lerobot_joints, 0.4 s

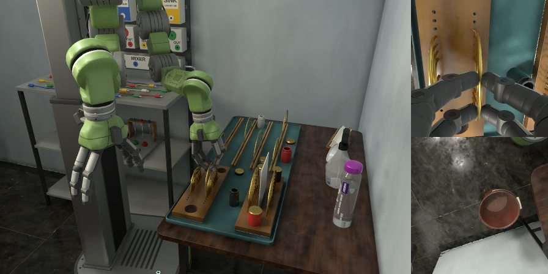R joints 70 -32 86 61 116 153 -16, 202 -536 275, 0 0 -100, 48 88 0, 126, tips 18 -74 147, 18 74 147, -18 74 147, -18 -74 147. L joints -56 15 11 75 136 115 8, 372 -193 122, 15 -5 -99, 97 -16 16, 0, tips 18 8 146, 18 -8 147, -18 -8 147, -18 8 147. Torso joints 775. Base. Camera 511 -1138 698, -14 88 -45, 99 16 -1
{"right_j1.pos": 70.2, "right_j2.pos": -32.5, "right_j3.pos": 85.7, "right_j4.pos": 61.1, "right_j5.pos": 115.9, "right_j6.pos": 152.7, "right_j7.pos": -15.6, "right_grip.pos": 100, "right_thumb_x.pos": 18.4, "right_thumb_y.pos": -73.8, "right_thumb_z.pos": 146.7, "right_index_x.pos": 18.4, "right_index_y.pos": 73.7, "right_index_z.pos": 146.7, "right_middle_x.pos": -18.4, "right_middle_y.pos": 73.7, "right_middle_z.pos": 146.7, "right_ring_x.pos": -18.4, "right_ring_y.pos": -73.7, "right_ring_z.pos": 146.7, "left_j1.pos": -56.2, "left_j2.pos": 14.7, "left_j3.pos": 11.0, "left_j4.pos": 75.1, "left_j5.pos": 136.3, "left_j6.pos": 114.8, "left_j7.pos": 8.0, "left_grip.pos": 0, "left_thumb_x.pos": 18.4, "left_thumb_y.pos": 8.4, "left_thumb_z.pos": 146.5, "left_index_x.pos": 18.4, "left_index_y.pos": -7.6, "left_index_z.pos": 147.3, "left_middle_x.pos": -18.4, "left_middle_y.pos": -8.2, "left_middle_z.pos": 146.8, "left_ring_x.pos": -18.4, "left_ring_y.pos": 8.3, "left_ring_z.pos": 147.0, "t1.pos": 775.5, "forward.pos": 0.0, "left.pos": 0.0, "turn_left.pos": 0.0}

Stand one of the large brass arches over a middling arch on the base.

{"right_j1.pos": 70.2, "right_j2.pos": -32.5, "right_j3.pos": 85.7, "right_j4.pos": 61.2, "right_j5.pos": 115.9, "right_j6.pos": 152.7, "right_j7.pos": -15.6, "right_grip.pos": 100, "right_thumb_x.pos": 18.4, "right_thumb_y.pos": -73.8, "right_thumb_z.pos": 146.7, "right_index_x.pos": 18.4, "right_index_y.pos": 73.6, "right_index_z.pos": 146.7, "right_middle_x.pos": -18.4, "right_middle_y.pos": 73.6, "right_middle_z.pos": 146.7, "right_ring_x.pos": -18.4, "right_ring_y.pos": -73.6, "right_ring_z.pos": 146.7, "left_j1.pos": -56.3, "left_j2.pos": 14.9, "left_j3.pos": 10.6, "left_j4.pos": 74.7, "left_j5.pos": 136.7, "left_j6.pos": 114.0, "left_j7.pos": 8.5, "left_grip.pos": 0, "left_thumb_x.pos": 18.4, "left_thumb_y.pos": 4.6, "left_thumb_z.pos": 144.8, "left_index_x.pos": 18.4, "left_index_y.pos": -2.1, "left_index_z.pos": 145.1, "left_middle_x.pos": -18.4, "left_middle_y.pos": -2.8, "left_middle_z.pos": 144.8, "left_ring_x.pos": -18.4, "left_ring_y.pos": 2.9, "left_ring_z.pos": 144.9, "t1.pos": 775.5, "forward.pos": 0.0, "left.pos": 0.1, "turn_left.pos": 0.0}
